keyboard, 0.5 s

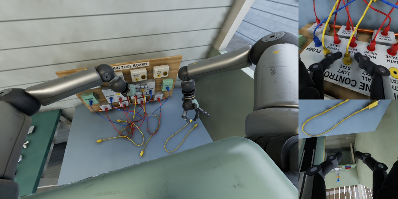R 272 591 276, 23 81 -54, 95 -8 29, 25, tips 0 -22 145, 23 102 129, 0 21 147, -23 103 129. L -106 542 447, 18 87 46, -96 26 -12, 25, tips 0 22 145, 23 -102 130, 0 -21 146, -23 -101 130. Base. Camera 775, 0 80 60, 100 0 0

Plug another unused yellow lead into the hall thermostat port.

R> d17 f11 w5 e43 j1 L> a52 r6 s100 i2 e30 j1 ring 0 -2 -1
